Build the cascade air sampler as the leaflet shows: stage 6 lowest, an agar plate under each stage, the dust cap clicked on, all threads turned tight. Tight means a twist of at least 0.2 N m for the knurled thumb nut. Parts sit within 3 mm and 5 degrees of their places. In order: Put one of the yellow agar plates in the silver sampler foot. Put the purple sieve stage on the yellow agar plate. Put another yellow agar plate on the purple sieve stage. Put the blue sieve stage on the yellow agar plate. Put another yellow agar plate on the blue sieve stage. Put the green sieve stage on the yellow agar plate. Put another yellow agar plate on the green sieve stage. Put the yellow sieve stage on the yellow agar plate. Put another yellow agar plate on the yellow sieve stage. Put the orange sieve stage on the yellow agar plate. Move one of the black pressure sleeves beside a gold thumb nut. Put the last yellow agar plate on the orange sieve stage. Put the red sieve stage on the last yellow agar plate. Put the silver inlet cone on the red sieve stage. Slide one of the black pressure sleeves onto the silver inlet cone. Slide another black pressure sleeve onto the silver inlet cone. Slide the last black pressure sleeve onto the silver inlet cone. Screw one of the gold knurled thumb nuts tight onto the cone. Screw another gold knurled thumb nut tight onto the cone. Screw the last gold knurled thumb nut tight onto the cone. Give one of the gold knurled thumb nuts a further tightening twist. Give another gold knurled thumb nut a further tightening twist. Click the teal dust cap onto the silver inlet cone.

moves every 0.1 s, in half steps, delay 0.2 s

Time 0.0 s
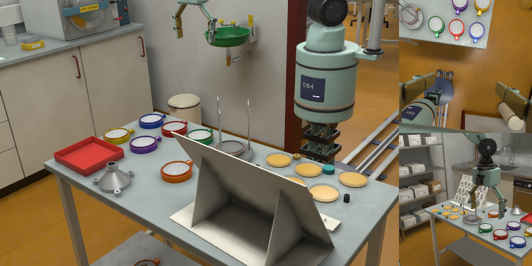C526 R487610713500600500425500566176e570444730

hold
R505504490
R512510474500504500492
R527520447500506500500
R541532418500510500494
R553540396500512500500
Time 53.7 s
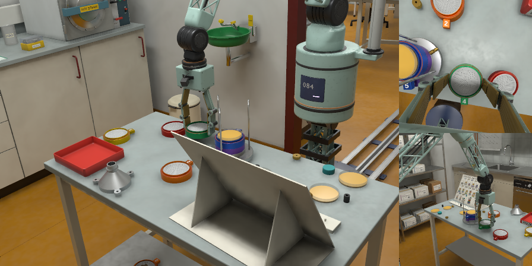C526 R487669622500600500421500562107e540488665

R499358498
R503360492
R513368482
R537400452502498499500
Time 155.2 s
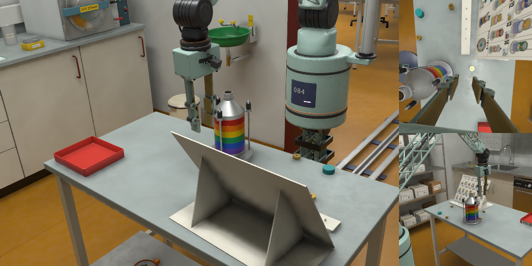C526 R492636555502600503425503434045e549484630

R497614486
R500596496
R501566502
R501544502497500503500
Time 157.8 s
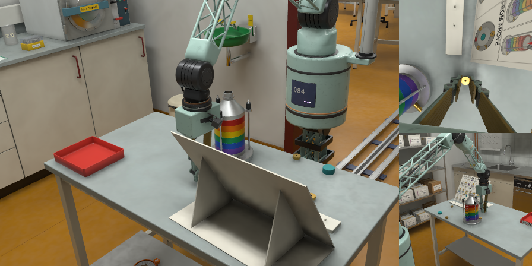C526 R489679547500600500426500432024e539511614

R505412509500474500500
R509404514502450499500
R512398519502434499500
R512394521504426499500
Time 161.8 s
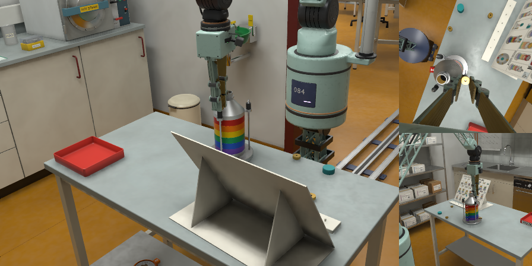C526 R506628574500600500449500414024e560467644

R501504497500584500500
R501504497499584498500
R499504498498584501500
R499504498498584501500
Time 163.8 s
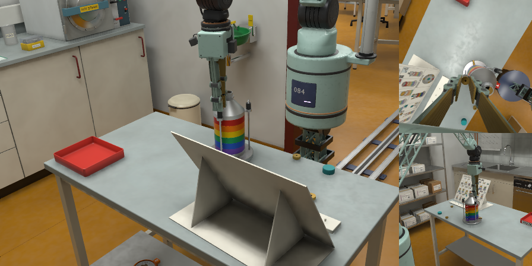C526 R506628574500600500542500591024e560467644

R500504500500584500500
R500504500500584500500
R500504500500584500500
R500504500498584501500
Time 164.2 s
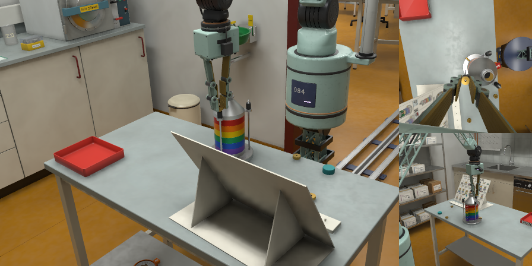C526 R506628573500600500586500551024e560466644

R500504500500584500500
R500504500500584500500
R500504500500582500500
R500504500500556500500
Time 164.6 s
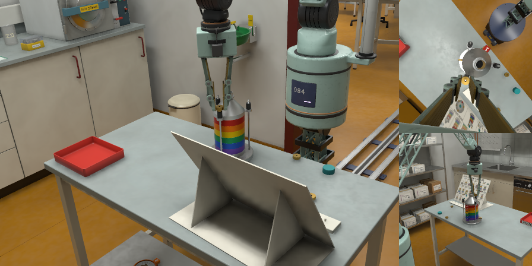C526 R506628573500600500600500493024e560467644

R500504500500524500500
hold
hold
R500504500500498500510
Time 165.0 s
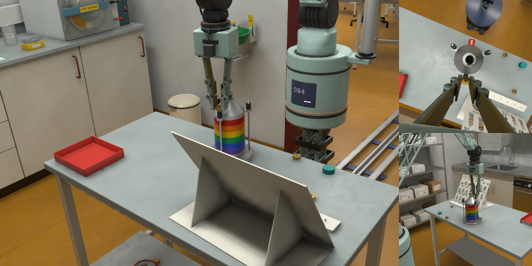C526 R506628573500600500589500454024e560467644

hold
hold
hold
R500498500500498500500
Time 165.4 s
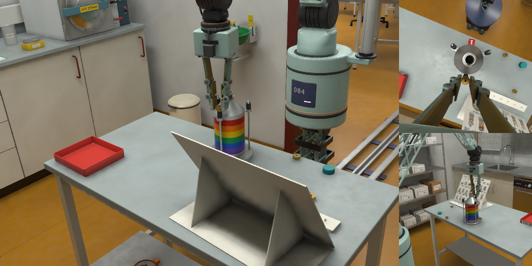C526 R506629573500600500589500454033e560467644

R500498500500474500500
R500500500500440500500
R500500500500420500500
R500500500500416500500
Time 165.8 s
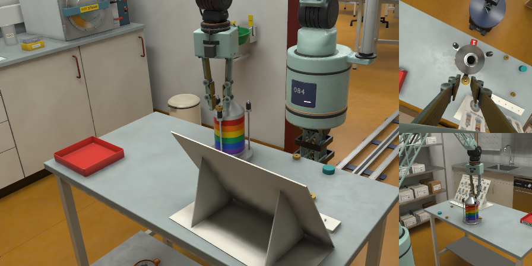C526 R506629573500600500594500465034e560467644

R500500500500416500500
R500500500500416500500
R500500500500416500500
R500500500500416500500
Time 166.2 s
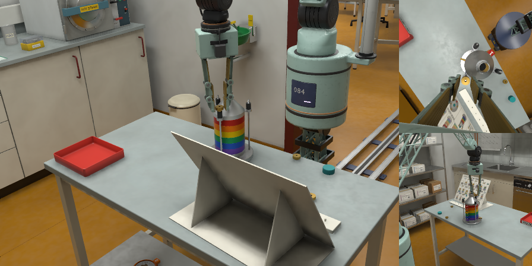C526 R506629573500600500597500525034e560467644

R500500500500416500500
R500500500500416500500
R500500500500416500500
R500500500500416500500
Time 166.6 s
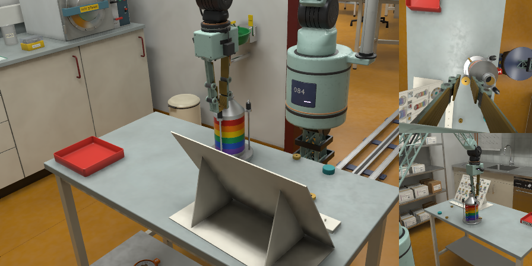C526 R506629573500600500565500576034e560467644

R500500500500416500500
R500500500500416500500
R500500500500416500500
R500500500500416500500
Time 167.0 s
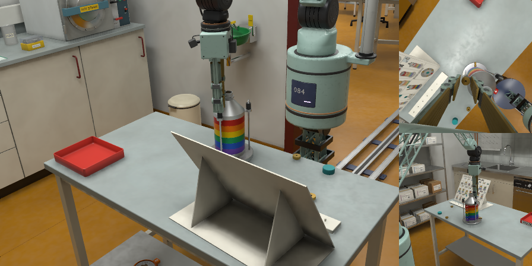C526 R506629573500600500510500599034e560467644

R500500500500416500500
R500500500500416500500
R500500500500416500500
R500500500500418500500
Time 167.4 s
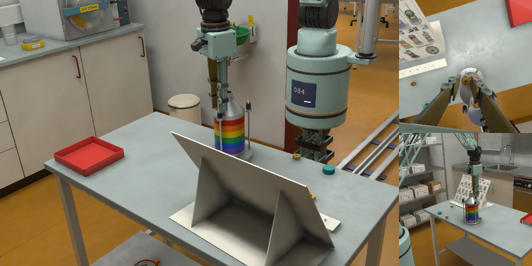C526 R506629573500600499452500588034e560467645

R500500500500418500500
R500500500500416500500
R500500500501416502500
R500500500501416502500
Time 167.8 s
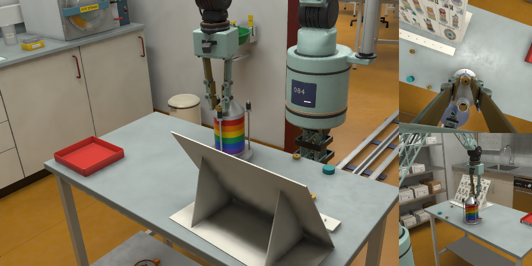C526 R506629573500600500411501545034e560467645

R500500500500416500500
R500500500500416500500
R500500500500416500500
R500500500500416500500
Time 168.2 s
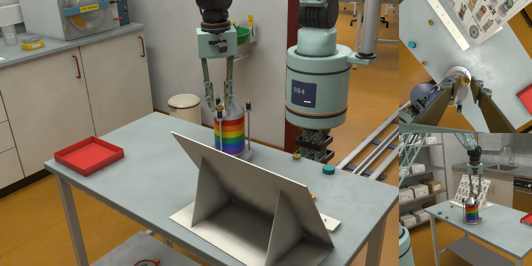C526 R506629573500600500401500486034e560467644

R498500501500416500500
R500500500500416500500
R502500499500416500500
R500500500500418500500
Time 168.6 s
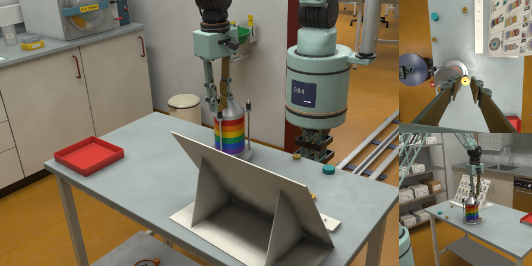C526 R506629573500600500427500432034e560467644

R500500500500418500500
R500500500500416500500
R500500500500416500500
R500500500500416500500
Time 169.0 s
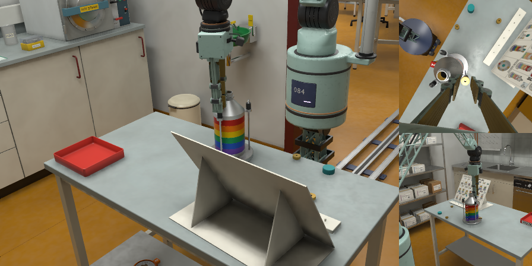C526 R506629573500600500471500404034e560467644

R500500500500416500500
R500500500500416500500
R500500500500416500482
R500500500500438500500
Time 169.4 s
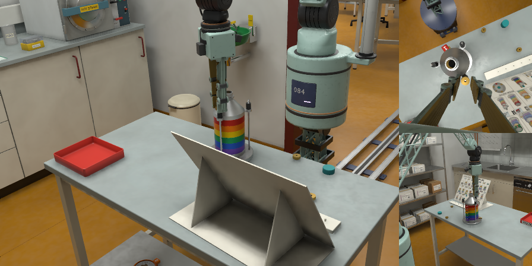C526 R506629573500600500538500407034e560467644

R500500500500470500500
hold
hold
hold
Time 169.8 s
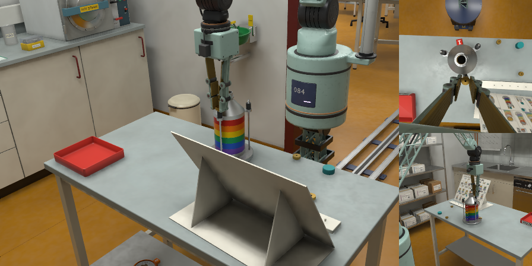C526 R506629574500600500568500427026e560467644

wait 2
R500500500500534500500
R500500500500568500500
R500500500500584500500
R500500500500584500500
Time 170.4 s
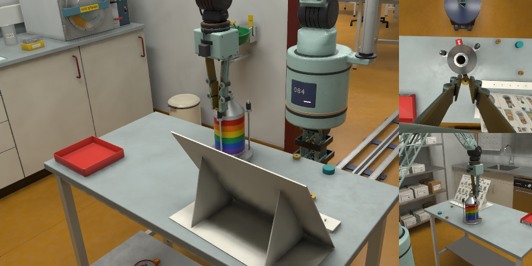C526 R506629574500600500562500422025e560467644

R500500500500584500500
R499500498500584500500
R499500498500584500500
R499500498500584500500
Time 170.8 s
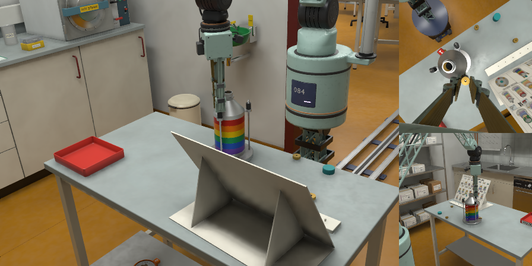C526 R506629574500600500506500400025e560467644

R499500498500584500500
R499500498500584500500
R499500498500584500500
R499500498500584500500
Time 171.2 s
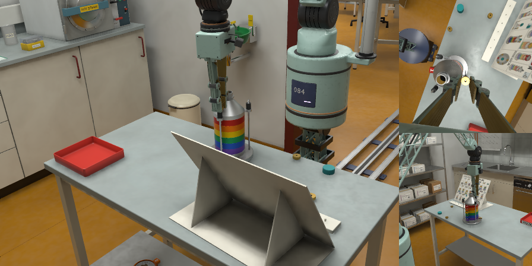C526 R506629574500600500448500414025e560467644

R499500498500584500500
R499500498500584500500
R499500498500584500500
R499500498500584500500
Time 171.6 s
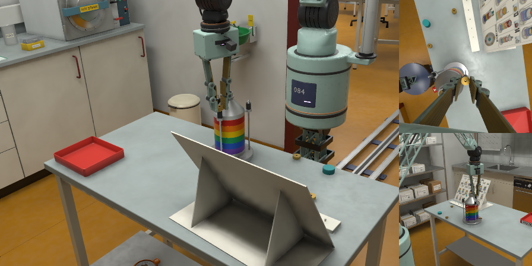C526 R506629574500600500409500459025e560467644

R499500498500584500500
R499500498500582500500
R499500498500584500500
R499500498500584500500
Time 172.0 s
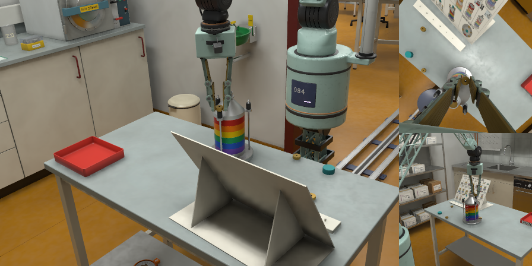C526 R506629574500600500402500518025e560467644

R499500498500584500500
R499500498500584500500
R499500498500584500500
R499500498500584500500
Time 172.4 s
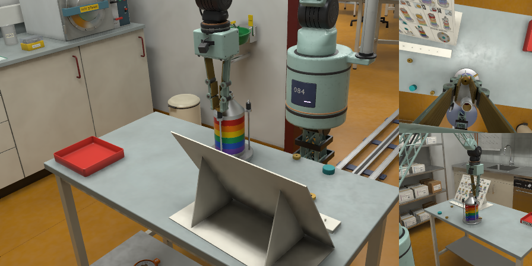C526 R506629574500600500429500571025e560467644

R499500498500584500500
R499500498500584500500
R499500498500584500500
R499500498500584500500
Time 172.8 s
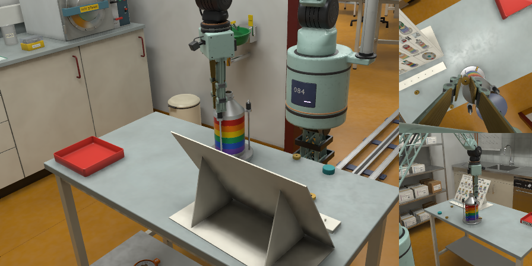C526 R506629574500600500483500598025e560467644

R499500498500584500500
R499500498500584500500
R499500498500584500500
R499500498500584500500
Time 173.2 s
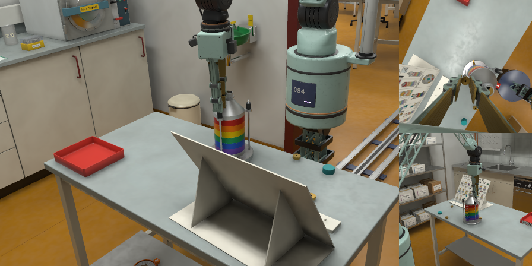C526 R506629574500600500542500591025e560467644

R499500498500582500500
R499500498500582500500
R499500498500584500500
R499500498500584500500
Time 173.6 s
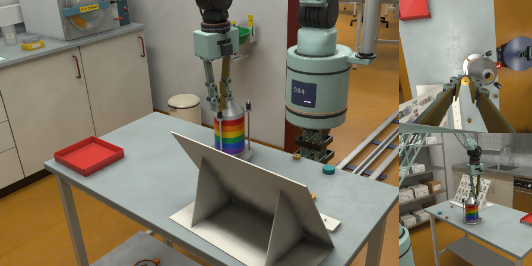C526 R506629574500600500586500551025e560467644

R499500498500584500500
R500500500500584500500
R500500500500582500500
R500500500500556500500
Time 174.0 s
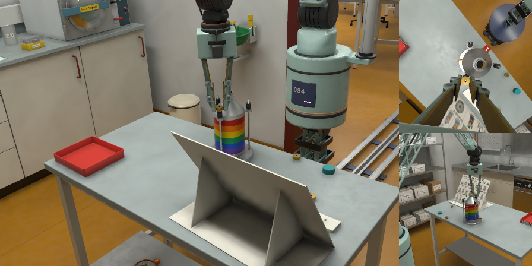C526 R506629574500600500600500493025e560467644

R500500500500524500500
hold
hold
R500500500500500500510
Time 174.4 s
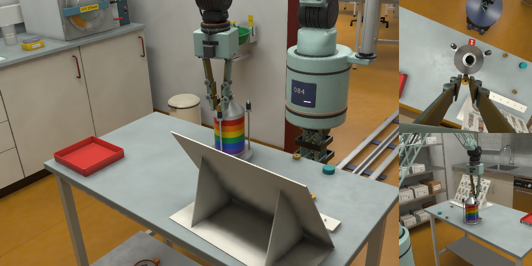C526 R506629574500600500589500455025e560467644

R500500500500500500508
hold
hold
R500500500500498500500
R500500500500474500500
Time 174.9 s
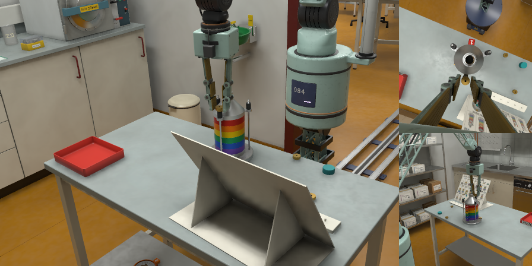C526 R506629574500600500589500454034e560467644

R500500500500440500500
R500498500500420500500
R500498500500416500500
R500498500500416500500
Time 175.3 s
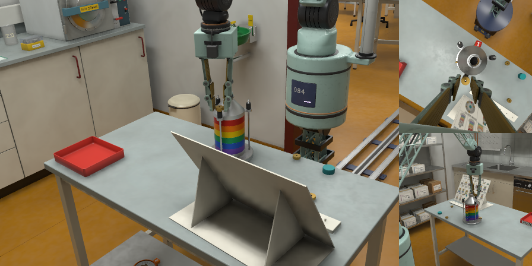C526 R506629574500600500598500480034e560467644

R500500500500416500500
R500500500500416500500
R500500500500416500500
R500500500500416500500
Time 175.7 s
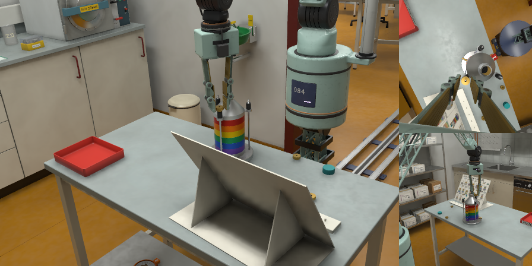C526 R506629574500600500592500539034e560467644

R500500500500416500500
R500500500500416500500
R500500500500416500500
R500500500500416500500
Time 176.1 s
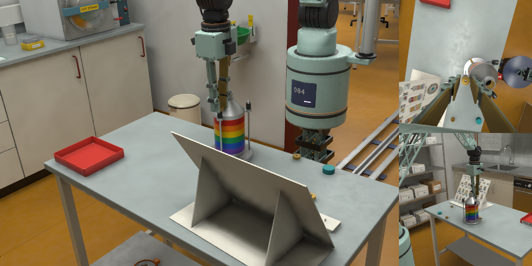C526 R506629573500600500553500585034e560467644

R500500500500416500500
R500500500500416500500
R500500500500416500500
R500500500500416500500
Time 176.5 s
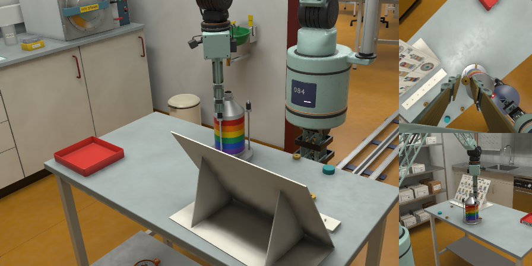C526 R506629573500600500495500600034e560466645

R500500500500416500500
R500500500500416500500
R500500500500416500500
R500500500500418500500
